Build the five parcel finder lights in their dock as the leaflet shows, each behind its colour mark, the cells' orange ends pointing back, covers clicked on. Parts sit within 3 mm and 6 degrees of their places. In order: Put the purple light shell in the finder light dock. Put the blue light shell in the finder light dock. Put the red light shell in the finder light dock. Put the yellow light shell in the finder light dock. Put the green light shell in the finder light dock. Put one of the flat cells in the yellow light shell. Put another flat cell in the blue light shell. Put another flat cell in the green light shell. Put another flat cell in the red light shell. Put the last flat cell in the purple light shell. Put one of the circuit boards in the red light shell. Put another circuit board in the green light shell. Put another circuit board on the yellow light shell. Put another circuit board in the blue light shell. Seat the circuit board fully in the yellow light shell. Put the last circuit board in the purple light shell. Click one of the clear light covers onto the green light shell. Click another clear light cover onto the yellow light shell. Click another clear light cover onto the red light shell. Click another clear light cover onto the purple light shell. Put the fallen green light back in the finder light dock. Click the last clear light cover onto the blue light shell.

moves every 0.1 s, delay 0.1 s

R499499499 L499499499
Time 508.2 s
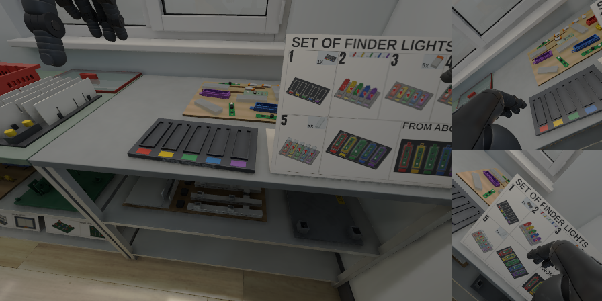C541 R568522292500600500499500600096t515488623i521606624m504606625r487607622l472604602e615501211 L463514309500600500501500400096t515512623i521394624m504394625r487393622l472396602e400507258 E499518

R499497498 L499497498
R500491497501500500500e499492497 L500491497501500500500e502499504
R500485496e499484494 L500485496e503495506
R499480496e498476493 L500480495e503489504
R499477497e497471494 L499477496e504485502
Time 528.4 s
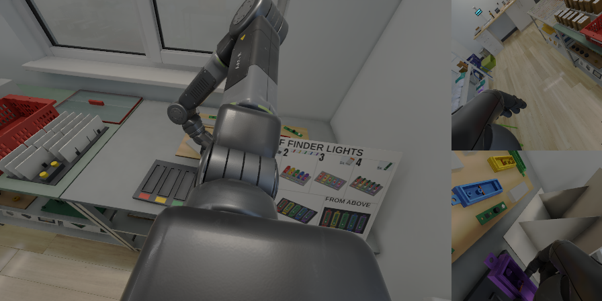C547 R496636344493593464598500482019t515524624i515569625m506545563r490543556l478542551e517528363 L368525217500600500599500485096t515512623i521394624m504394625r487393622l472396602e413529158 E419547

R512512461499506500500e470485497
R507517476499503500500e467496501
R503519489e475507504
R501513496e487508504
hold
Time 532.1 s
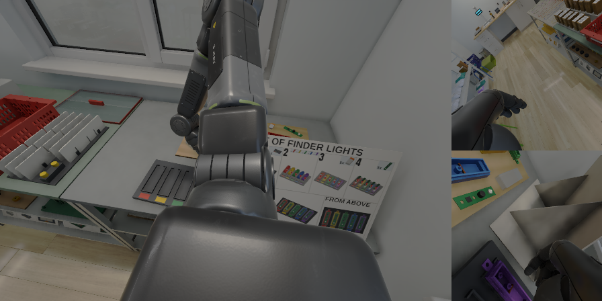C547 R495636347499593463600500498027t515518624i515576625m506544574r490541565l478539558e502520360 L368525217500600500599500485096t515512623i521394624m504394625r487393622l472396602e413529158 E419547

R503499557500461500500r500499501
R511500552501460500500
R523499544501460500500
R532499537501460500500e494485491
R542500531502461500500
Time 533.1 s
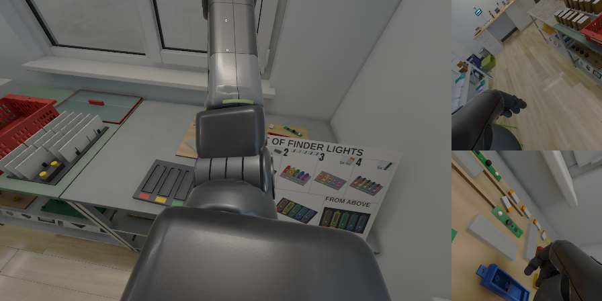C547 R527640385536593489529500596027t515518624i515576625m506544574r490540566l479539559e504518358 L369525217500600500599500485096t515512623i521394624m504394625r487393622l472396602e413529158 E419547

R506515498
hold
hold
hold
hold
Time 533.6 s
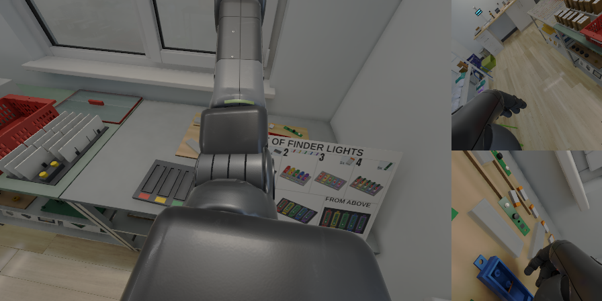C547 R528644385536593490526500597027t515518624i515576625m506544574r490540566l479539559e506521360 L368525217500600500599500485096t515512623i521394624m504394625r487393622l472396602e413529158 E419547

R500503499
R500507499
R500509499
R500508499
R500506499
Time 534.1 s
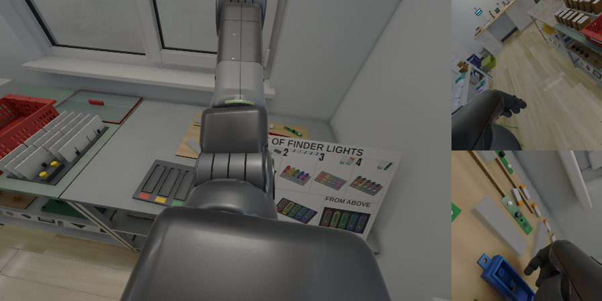C547 R528647385536593490526500596027t515518624i515576625m506544574r490540566l479539559e507525362 L369525217500600500599500485096t515512623i521394624m504394625r487393622l472396602e413529158 E419547

R500505499
R500503500
hold
R499500499
Rt500503500i500498500
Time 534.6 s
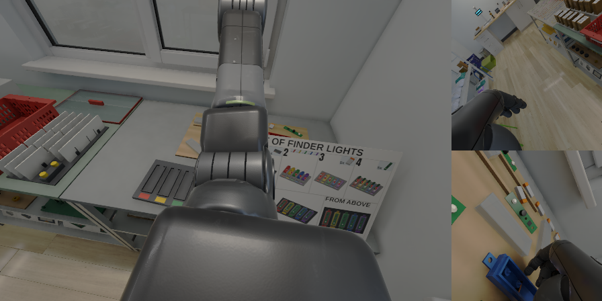C547 R528649385536593490526500596027t515518624i515576625m506544574r490540566l479539559e508527363 L368525217500600500599500485096t515512623i521394624m504394625r487393622l472396602e413529158 E419547

Rt500505500i500496500
Ri500496500
Rt500504500i500496500
Rt500504500i500496500
Ri500496500
Rt500503499
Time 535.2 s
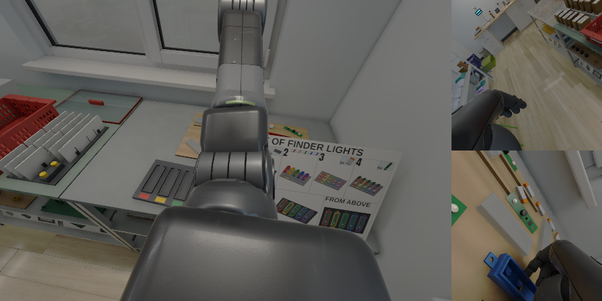C547 R528649385536593490526500596020t516523625i515571626m506544574r490540566l479539559e508527363 L368525217500600500599500485096t515512623i521394624m504394625r487393622l472396602e413529158 E419547

Rt500509498i501491498m500500498r500501498l500500498
Rt501515496i502485496m500500497r500500497
Rm500500497r500500497l501500497
Rt501516496i502485496m500500497r500500497
Rm500500497r500500497l501501498
Rm500500497r500500497l500500498
Rm500500497r500500497l500500498
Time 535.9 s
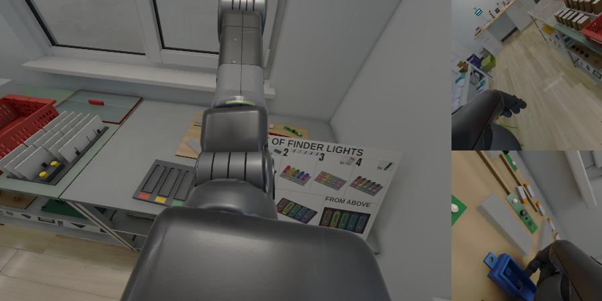C547 R528649385536593490526500596018t515524624i516570625m506544568r490540561l479540555e508527363 L369525217500600500599500485096t515512623i521394624m504394625r487393622l472396602e413529158 E419547

hold
Rm500500497r500501497l500501498
R500492499
R500480499
R492470500500504500500m500501498r499501499l500501499
R478467500500511500500
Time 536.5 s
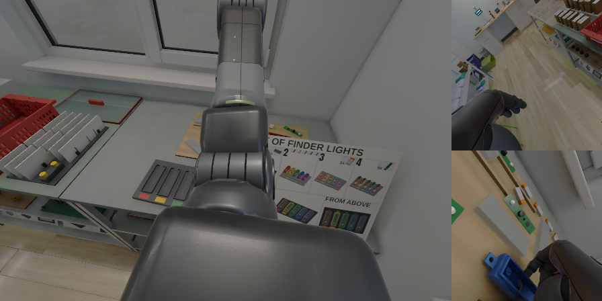C548 R528645385536593490527500596018t515524624i516570625m506544565r491541557l479541552e506520360 L368525217500600500599500485096t515512623i521394624m504394625r487393622l472396602e413529158 E419547

R462472499500519500500
R452483495500525500500r500501499l500501499e482492494
R449492490500529500500e491505502
R449497483499533500500
R453498476499535500500
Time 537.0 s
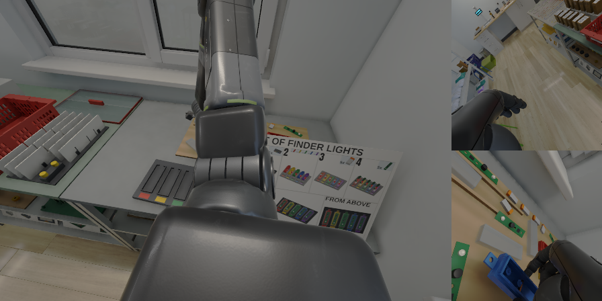C547 R507635383529593478562499578018t515524624i516570625m506545563r490542556l478542551e499517358 L369525217500600500599500485096t515512623i521394624m504394625r487393622l472396602e414529158 E419547

R458499468499536500500
R464499462499536500500
R471499456499536500500
R478500450500536500500e501509505
R486500445500535500500e503504502
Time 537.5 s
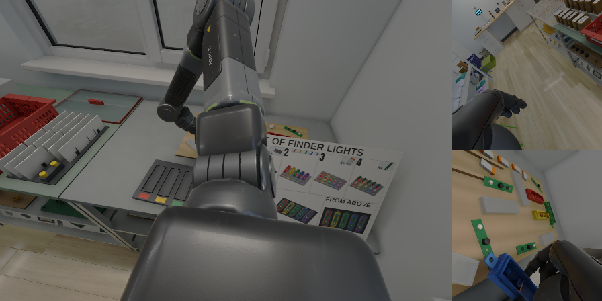C547 R487635364510593464596500527018t515524624i516570625m506545563r490542556l478542551e499525362 L369525217500600500599500485096t515512623i521394624m504394625r487393622l472396602e414529158 E419547

R492503443500533500500e506503502
R498509449499528500500e505506503
R501514460499521500500e498507503
R503519477500512500500t502515496r500501499e491509503
R502518490e490510503
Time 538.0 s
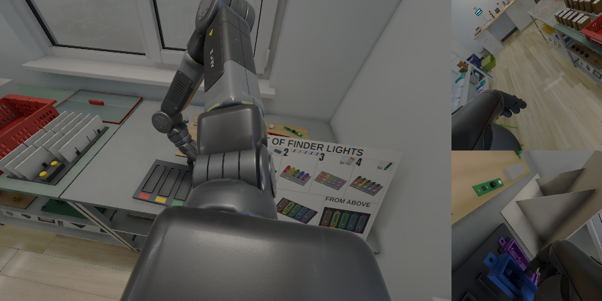C547 R482639340493593463598500479018t515524624i516570625m506545563r490542556l478542551e498528363 L369525217500600500599500485096t515512623i521394624m504394625r487393622l472396602e413529158 E419547

R501511497e494507502
hold
hold
hold
R500500499
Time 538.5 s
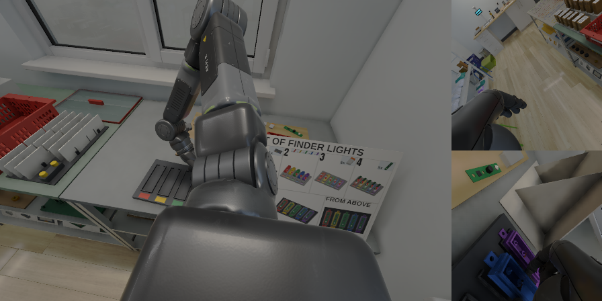C547 R483643339492593464597500478018t516524624i516570625m506545563r490543556l478542551e496530364 L369525217500600500599500485096t515512623i521394624m504394625r487393622l472396602e414529158 E419547

R500501500500499501500e494499499
R500504500e490500499
R500505499500499500500e489501499
R501506498
R500505499
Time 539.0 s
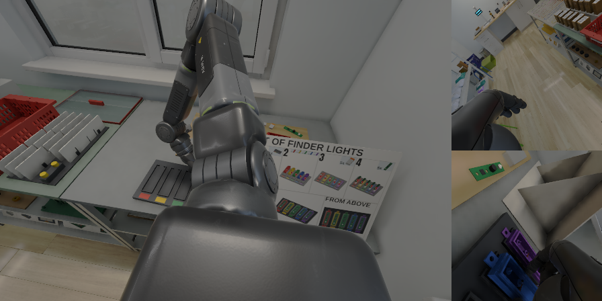C547 R483646339492593463598500479018t516524624i516570625m506545563r490543556l478542551e493531363 L368525217500600500599500485096t515512623i521394624m504394625r487393622l472396602e414529158 E419547

R500503500
R501501499
R501500499
hold
hold
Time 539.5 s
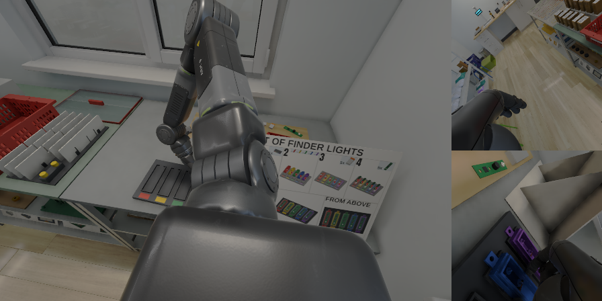C547 R483647339492593463598500479018t516524624i516570625m506545563r490543556l478542551e493532364 L369525217500600500599500485096t515512623i521394624m504394625r487393622l472396602e414529158 E419547

R500499499t501508499i501492499
Rt500499500i500499500
Ri500501500
Rt500499500i500502500
Rt500499500i500502500
Rt500498500i500503500
Rt500497500i500503500
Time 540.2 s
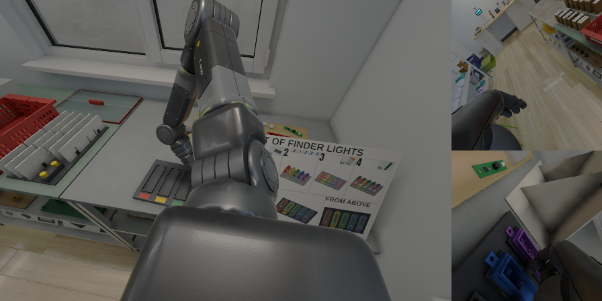C547 R483647339492593463598500479022t516522624i516573625m506545563r490543556l478542551e493532364 L369525217500600500599500485096t515512623i521394624m504394625r487393622l472396602e414529158 E419547

Rt500496500m500500502r500499501l500499501
Rm500499506r500499502l500500503
Rt499498500m500500506r500499505l500499504
R500491499m500500506r500499504l501498506
R501478499m500500505r500499506
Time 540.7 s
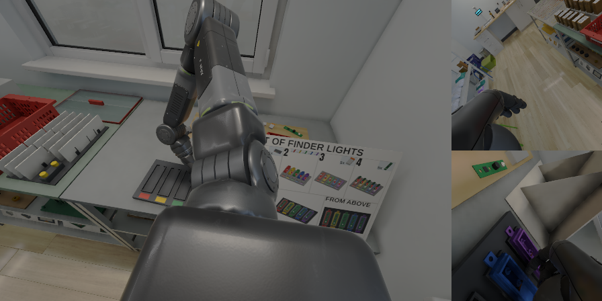C547 R483647339492593463598500479027t516518624i516575625m506544569r490542559l478541554e493531364 L369525217500600500599500485096t515512623i521394624m504394625r487393622l472396602e414529158 E419547

R504470509502493500500m500499504r500499505l500499502
R510470527505482500500r500499505l500500502
R517479543507471499500i499500500m500500502r500500502
R524489552509465500500m500500501r500500501
R530496556510463501500
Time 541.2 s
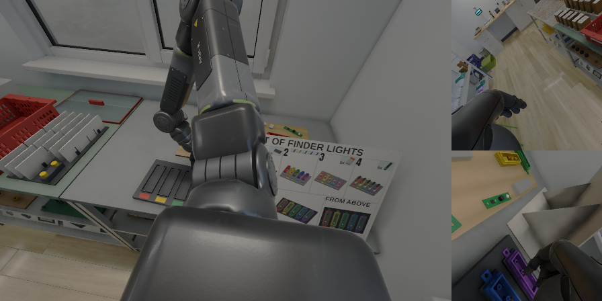C547 R490635355503596471599501514027t515518624i515576625m506543574r490540566l478540559e492517357 L369525217500600500599500485096t515512623i521394624m504394625r487393622l472396602e414529158 E419547

R534498556510463503500l501499501e491484488
R538499554510464504500
R541498549509467504500
R544498545507470504500e516496500
R547498542505473505500e546499505
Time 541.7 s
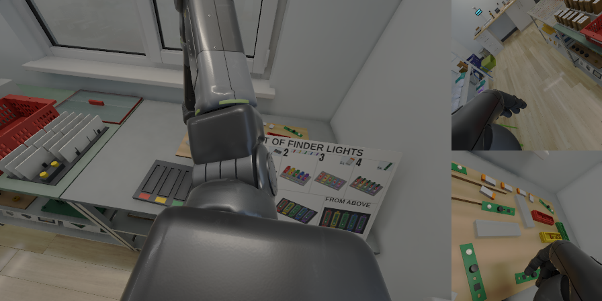C547 R509635383509599490573500568027t515518624i515576625m506543574r490540566l479539560e492511353 L368525217500600500599500485096t515512623i521394624m504394625r487393622l472396602e414529158 E419547

R551499539505475505500e561503506
R556500536505477505500
R559500532504480504500
R561500528503483504500
R563500524502485503500
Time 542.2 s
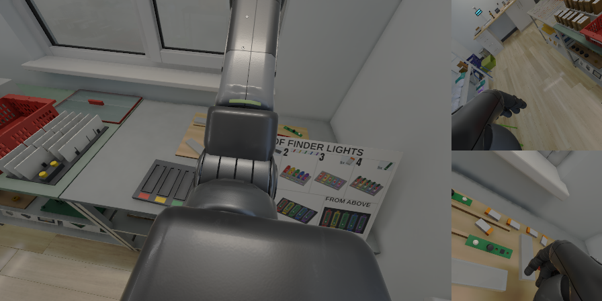C548 R534634400503600498545500589027t515518624i515576625m506543574r490540566l479539560e523513353 L369525217500600500599500485096t515512623i521394624m504394625r487393622l472396602e413529158 E419547

R565500520501488502500
R563503516501492501500
R556509511501495501500
R543515506501497501500e546531484
R525519503e531529491
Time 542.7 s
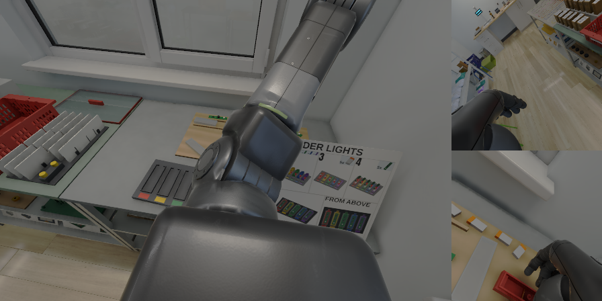C547 R565638409500600500530501595027t515518624i515576625m506543574r490540566l479539560e553525344 L369525217500600500599500485096t515512623i521394624m504394625r487393622l472396602e413529158 E419547

R509518501e516522498
R501510500
R499502500500500499500
hold
hold
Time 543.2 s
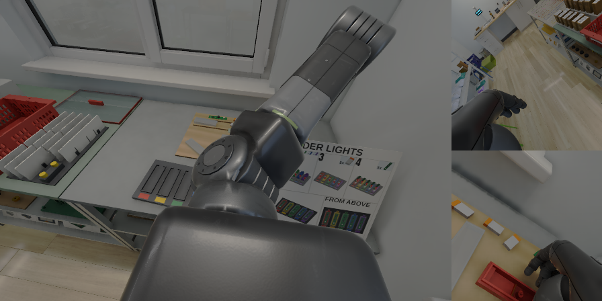C547 R570644410500600500529500596027t515518624i515576625m506543574r490540566l479539560e557531343 L368525217500600500599500485096t515512623i521394624m504394625r487393622l472396602e413529158 E419547

hold
hold
hold
R498498499
hold
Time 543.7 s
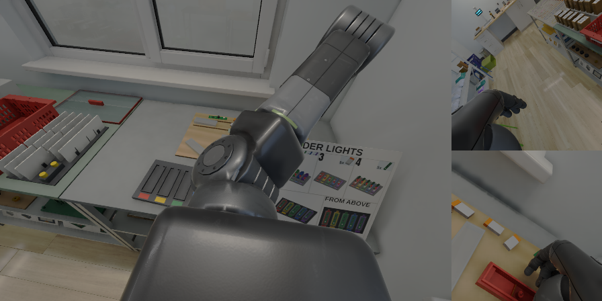C547 R569644410500600500529500596027t515518624i515576625m506543574r490540566l479539560e557531343 L368525217500600500599500485096t515512623i521394624m504394625r487393622l472396602e413529158 E419547

hold
hold
R499502500
R499506500
R498508500
R498508499501500499500
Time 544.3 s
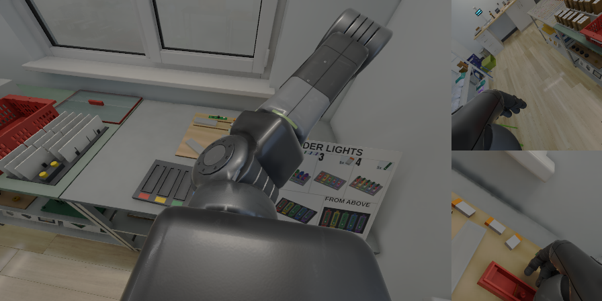C547 R569646410499600500529500596027t515518624i515576625m506543574r490540566l479539560e558533344 L368525217500600500599500485096t515512623i521394624m504394625r487393622l472396602e413529158 E419547

R499506499
R499504499
R500502499
hold
R499500500
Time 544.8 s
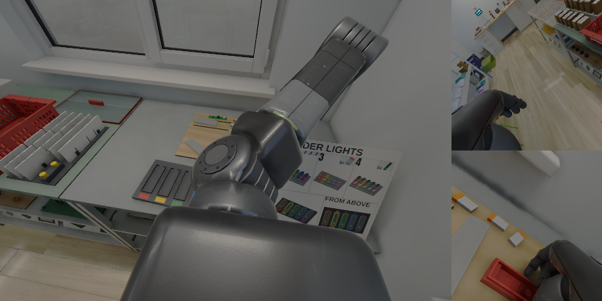C547 R569649410500600501529499596027t515518624i515576625m506543574r490540566l479539560e558535344 L368525217500600500599500485096t515512623i521394624m504394625r487393622l472396602e413529158 E419547

hold
Rt500505500i500495500
R499498499
Ri500495500
Rt500504500i500495500
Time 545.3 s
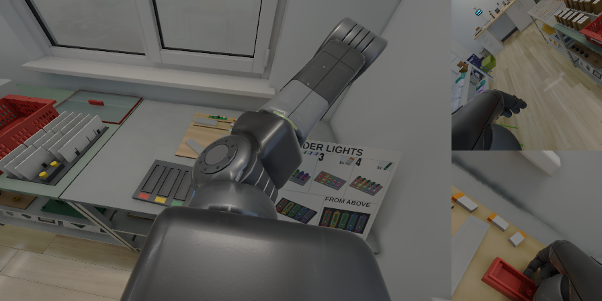C547 R569649410500600501529499596020t515522624i515571626m506543574r490540566l479539560e558535344 L368525217500600500599500485096t515512623i521394624m504394625r487393622l472396602e413529158 E419547

Rt500504500i500494500
Rt500503499i501496499
Rt500508498i501491497m500500498r500500498l500501498
Rt501515497i502486496m500500497r500500497l500500497
Rt501516496i502486496m500500497
Ri502486497m500500497r500500497l501500497
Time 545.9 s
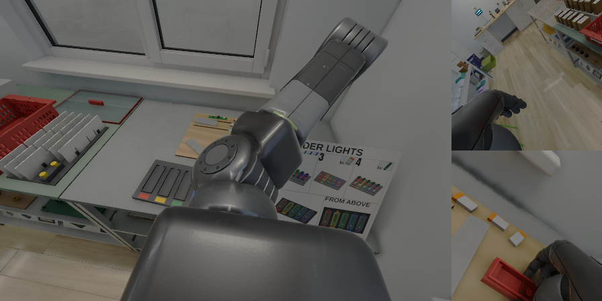C547 R569649410500600501529499596018t515523624i515569625m506543571r490540563l479539557e558535344 L368525217500600500599500485096t515512623i521394624m504394625r487393622l472396602e413529158 E419547

Ri502485497m500500497r500500497
Rm500500497l501501498
Ri502484496m500500497r500500497l500500498
R499496499
R499485499m500500497r500501497l500500498
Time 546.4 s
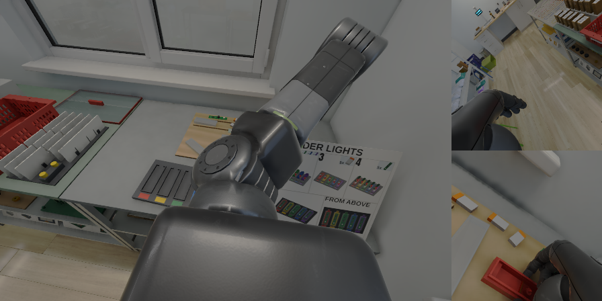C547 R569649410500600501529499596018t515524624i515569625m506544567r491540559l479540554e558535344 L368525217500600500599500485096t515512623i521394624m504394625r487393622l472396602e413529158 E419547

R496473499
R482467499500499500500t502515497m500500497l500501498
R464469498500498500500m500501498r499501499
R448478497500496500500
R439489496500495500500
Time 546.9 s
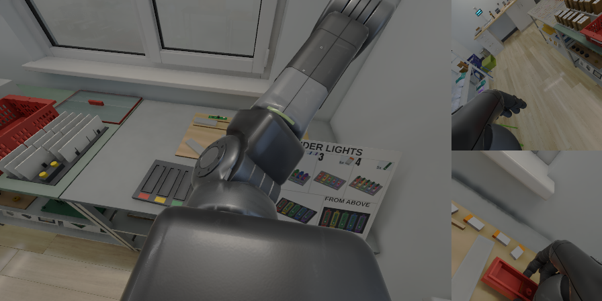C547 R557636410501600501526499596019t516523624i515569625m506544563r490542557l479540552e549521345 L368525217500600500599500485096t515512623i521394624m504394625r487393622l472396602e413529158 E419547

R435496493499493501500m500501499r500501499l500501499
R435499491499492501500
R436498488500490500500
R437499485500488500500
R437499483500486500500
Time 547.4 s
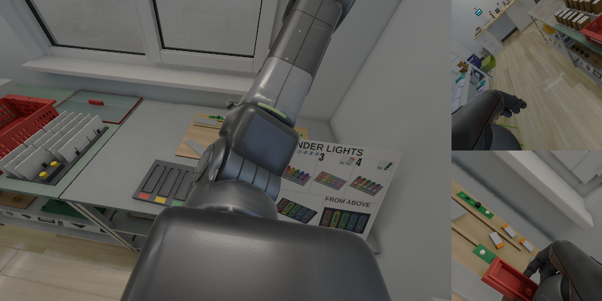C547 R524635405501600500511500599019t516523624i515569625m506545562r490542556l478541551e537517350 L368525217500600500599500485096t515512623i521394624m504394625r487393622l472396602e413529158 E419547

R438499481500485501500
R439499478500483501500
R439499475500482501500e486503507
R441498473500480500500
R443499470500478500500
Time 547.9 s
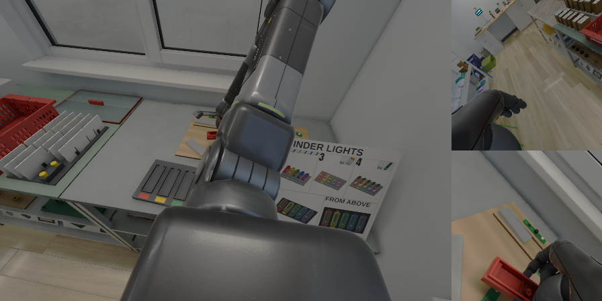C547 R493635393500600500480500598019t516523624i515569625m506545562r490542556l478541551e530517353 L369525217500600500599500485096t515512623i521394624m504394625r487393622l472396602e413529158 E419547

R444499468500476501500
R445499465500475501500
R447498464500474500500
R449498462500472500500
R450499459499470501500
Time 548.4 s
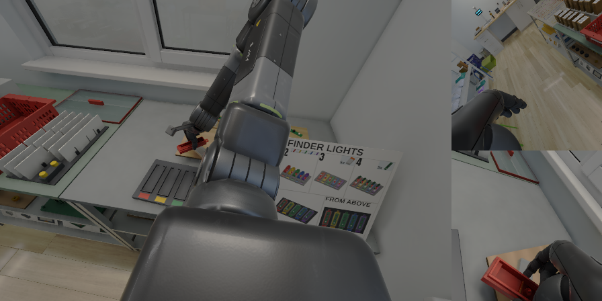C547 R465635376501600501439500579019t516523624i515569625m506545562r490542556l478541551e524522358 L369525217500600500599500485096t515512623i521394624m504394625r487393622l472396602e413529158 E419547

R451499456499469501500e483512510
R453499455500468501500e479512510
R456501454500468500500
R462506459500471500500
R470512466500476501500
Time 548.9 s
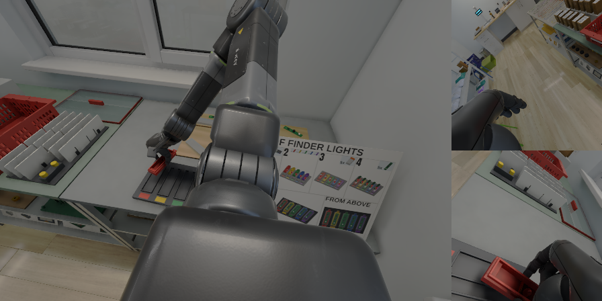C547 R441637352501600501405500531019t516523624i515569625m506545562r490542556l478541551e514529363 L369525217500600500599500485096t515512623i521394624m504394625r487393622l472396602e414529158 E419547

R482518479499485501500
R493519491499494501500
R498512497
R500504499
hold
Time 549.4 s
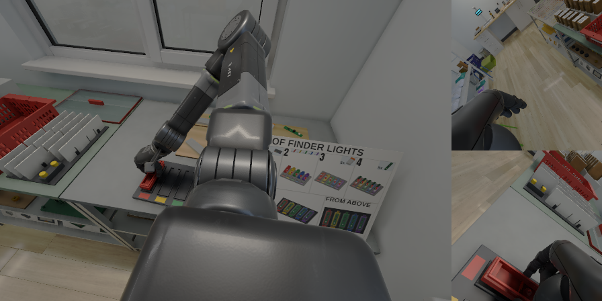C548 R437643348500600500403500522019t516523624i515569625m506545562r490542556l478541551e511539367 L369525217500600500599500485096t515512623i521394624m504394625r487393622l472396602e413529158 E419547

hold
hold
hold
R501500499
hold
hold
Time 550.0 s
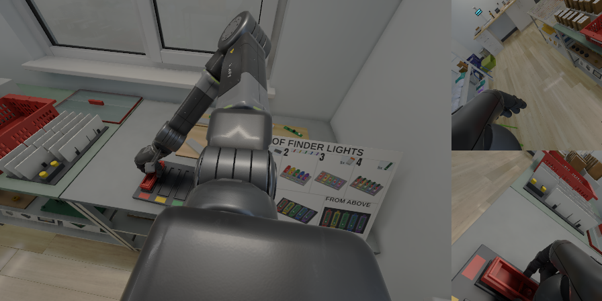C547 R437644348500600500403500523019t516523624i515569625m506545562r490542556l478541551e512540367 L369525217500600500599500485096t515512623i521394624m504394625r487393622l472396602e414529158 E419547

hold
R500499499501499500500
R501501500501498500500
R501504500
R500505499
R500505499
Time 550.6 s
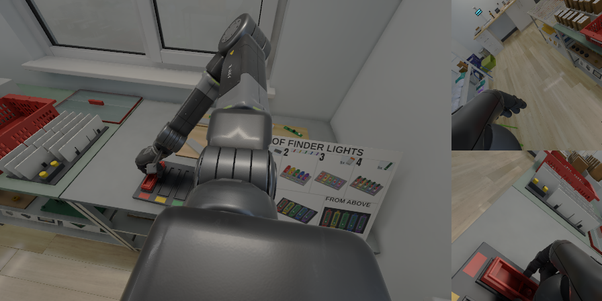C547 R438645348500600500402500521019t516523624i515569625m506545562r490542556l478541551e512541367 L369525217500600500599500485096t515512623i521394624m504394625r487393622l472396602e414529158 E419547

R500504499
R500503499
R501502499
hold
hold
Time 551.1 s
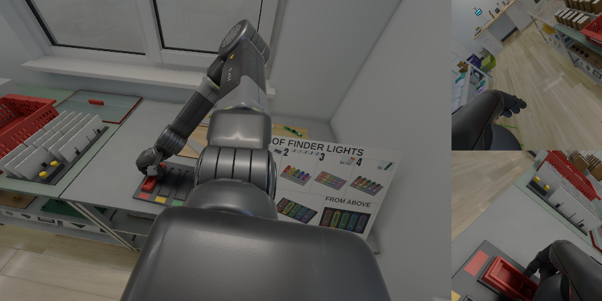C547 R437647349499600500402499521019t516524624i515569625m506545562r490542556l478541551e512543368 L369525217500600500599500485096t515512623i521394624m504394625r487393622l472396602e414529158 E419547

R500498499
R501495499
R501493499
R501492499
R500492499
R500494499
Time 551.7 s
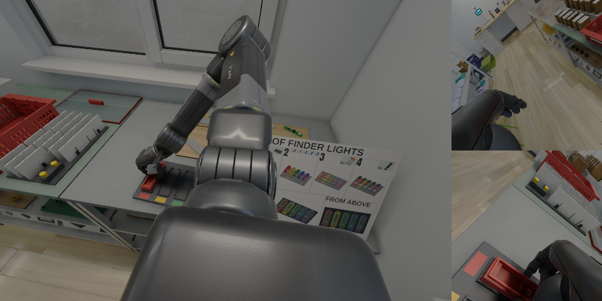C547 R438644349500600500402500521019t516523624i515569625m506545562r490542556l478541551e512540367 L369525217500600500599500485096t515512623i521394624m504394625r487393622l472396602e414529158 E419547

hold
R500498499
hold
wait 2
R500502499
R500506499500500499500
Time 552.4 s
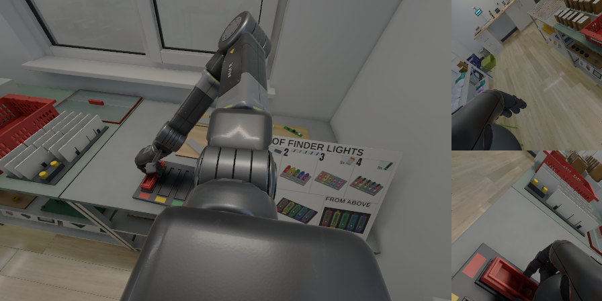C547 R438644349500600500402500521019t516523624i515569625m506545562r490542556l478541551e512540367 L369525217500600500599500485096t515512623i521394624m504394625r487393622l472396602e414529158 E419547

R500507500
R500505500
R500503499
R500502499
hold
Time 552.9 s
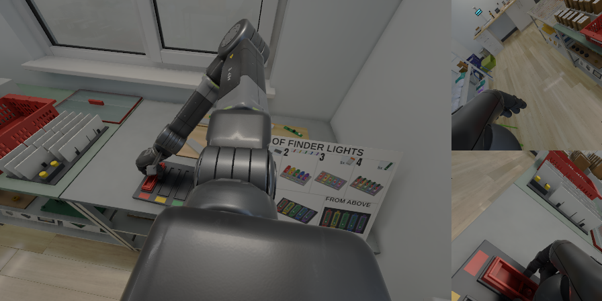C547 R437647349500600500402500521019t516523624i515569625m506545562r490542556l478541551e512543368 L369525217500600500599500485096t515512623i521394624m504394625r487393622l472396602e414529158 E419547

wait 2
Rt501512497i501489497r500501500
Rt500504499i500496499r500501500
Rt500499500i500501500r500499500
Rt500499500i500501500r500499500
Rt500498500i500502500
Rt500498500i500502500
Rt500497500i500504500
